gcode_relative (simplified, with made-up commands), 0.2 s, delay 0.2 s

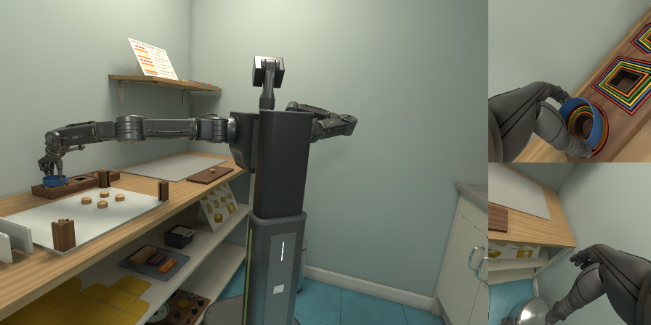R 406 -286 226, 0 0 -100, 100 0 0, 81, tips 13 -10 103, 18 89 104, 3 90 105, -11 90 102, -24 88 86. L 320 809 73, 1 1 -100, -81 -59 -1, 74, tips 13 5 104, 20 -81 105, 6 -82 105, -8 -36 47, -18 -35 43. Base. Camera -918 526 406, 89 -40 -22, -40 -91 6

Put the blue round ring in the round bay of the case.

T2 G91 G1 X0.1 Y0.1 Z-5.3 A0.0 B0.0 C0.0 S58.7
